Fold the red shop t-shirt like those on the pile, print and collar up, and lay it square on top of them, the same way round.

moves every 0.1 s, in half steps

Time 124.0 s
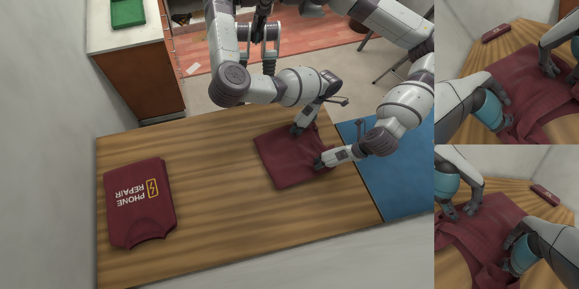C567 R591744370513599499422509438022t521537653i530579654m506579654e504649364 L610743330505599513593491534022t521463653i530421654m506420654e700669416

R504504503t500494501i500505501m500506501e502528502 L506502501498500502500t500504501i500494500m500495501
R506502503498500502500e502526502 L506500501499500504500
R504504503498500502500t500493501i499506501m500507501e504530503 L506502501t500505500i500493500m500494500
R504504503498500502500t500495500i499504500m500505501e504530503 L504502501500500502500t500503500i500496500
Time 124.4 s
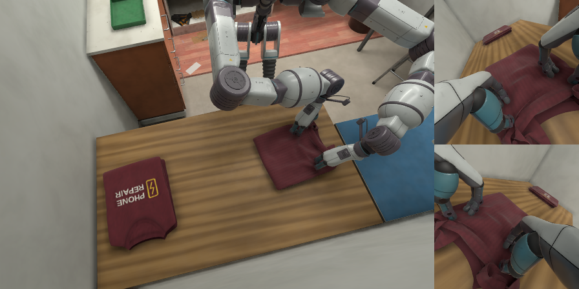C567 R592744371511599497422507438032t521532654i530584655m506584654e504654365 L611743331503599512594493535031t521467653i530415654m506416654e701669418

R504504503498500502500t500493500i499507500m500508501e504530503 L504504501500500502500t500506500i499494500m500493500
R504504503498500502500t500496500i500503500m500505501e502530504 L504504501500500502500m500495500
R504504501498500502500t500493500i500506500m500507501e502528504 L506500501498500502500t500508500i500494500m500493501
R504504503e500530504 L506502501498500502500
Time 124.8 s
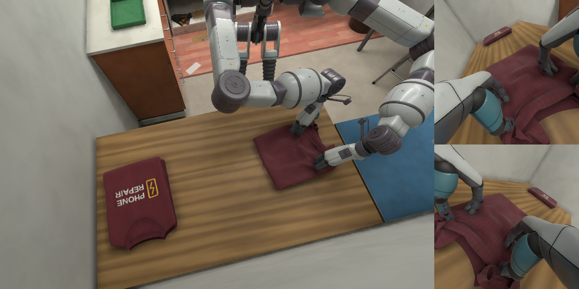C567 R593744371509600496422505438040t521528653i529588655m506588654e505660365 L612743331501599511594495535041t521472653i529410654m506411654e702669420

R504504503498500502500t500492499i501507499m500509500e500530504 L504502501500500502500i500495500m500493501
R504504501t500495499i501505499e503528506 L504502500500500502500i500495501m500493501
R504504501t500494499i501506499m500509500e501528506 L504502500500500502500t500502500i500495500m500493500
R504504501498500500500t500494500i500506500m500509501e501528506 L504502501500500502500t500503500i500496500m500494500
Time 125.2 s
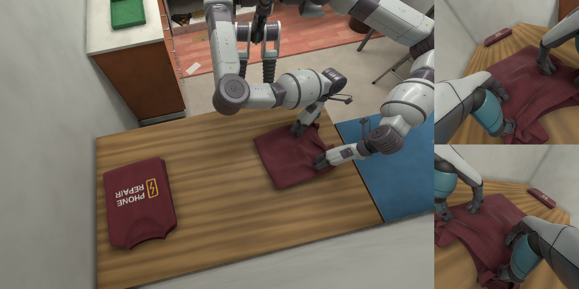C567 R594745372508600495421503438055t521520652i530596654m506596654e505666366 L613743331499599511594497535051t521476653i530404654m506404654e702669421

R504504503t500494501e501528506 L504504501t500504500i500496500m500494500
R504502503t500494501i500505501m500508501e501526506 L504502501t500505500i500496500m500495500
R504504501498498500500t500497501e502518504 L504502501500500502500t500506500i500496500m500495501
R504504501t500501500i500503500 L504502501t501507500i500497500m500495501
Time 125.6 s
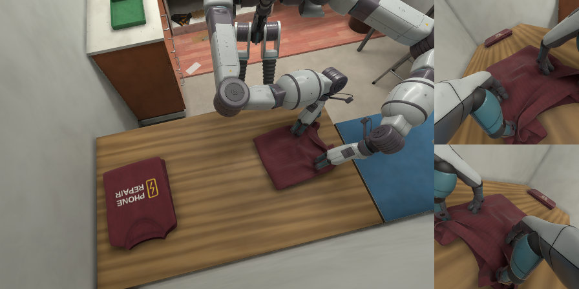C567 R595745373507600494422502438067t521514653i530601655m506601654e506671367 L614743332498599511594498535061t521481653i530399654m506400654e703669422

R504502503500500502500i500499500m500499500 L506502501t501507500i500497500m500495501
Ri500499500m500500501 L504502501500500500500t500504500i500497500m500495500
R504504501500500500500m500499500 L504502501t500501500i500499500m500495500
R504504501t500499500i500501500m500501500 L504502501500500502500t500501500m500494500
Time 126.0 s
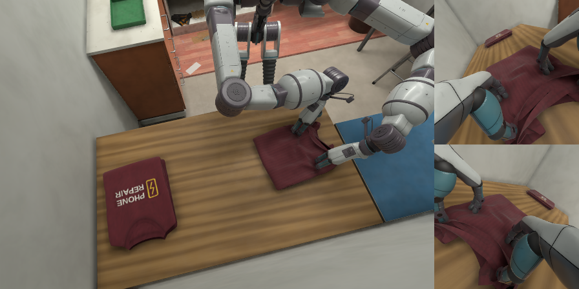C567 R596745373506600494421501438065t521516653i530601654m506602654e507671368 L615743332498599510594498535069t522486653i530397654m506396654e704669423

R504502503t500497500i500502500m500502500 L506502501
R504502503500500500500m500501500 Lt500502500i500499500
R504504503t500495500i500504500m500503500 L504502500t500503500i500497500m500496500
R504504503500500500500t500498500i500502500m500501500 L506502501500500500500m500497501
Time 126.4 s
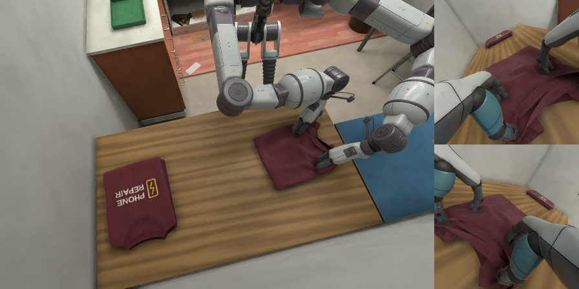C567 R596745374505600493421500438072t521512653i530604654m506605654e509671368 L616744332497599510594499535074t522488653i530395654m506392654e704669424

R504502503t500496500i500505500m500504501e508492499 L506502501t500504500i500497500m500496501
R504502503t500499500i500503500m500502501 L504502501t500502500i500499500m500498501
R504502501500500500500t500495500i500506500m500505501 L504502501500500500500t500505500i500497500m500496500
R504504501t500498500i500503500m500502500 L504504501t500502500i500499500m500498500
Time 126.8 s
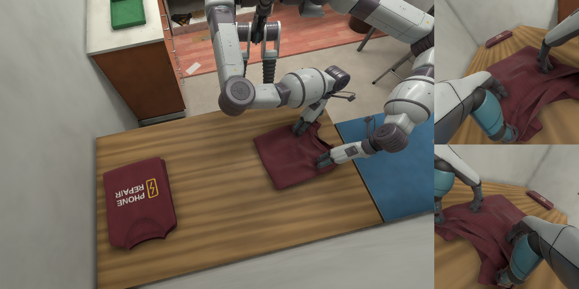C567 R597745375505600493421499438080t521509653i530609654m506609655e510670368 L617743333497599510594500535081t522492653i530392654m506388655e705669425

R504504503t500495500i499505500m499505500 L504504501500500500500t500505500i500496500m500496500
Rt500498500i499503500m499503500 L504502501t500502500i500498500m500499500
R504504501t500495500i499506500m500505500 L506502501500500500500t500505500i500495500m500496500
R504504503t500498500i500503500e506492499 Lt500502500i500498500m500499500
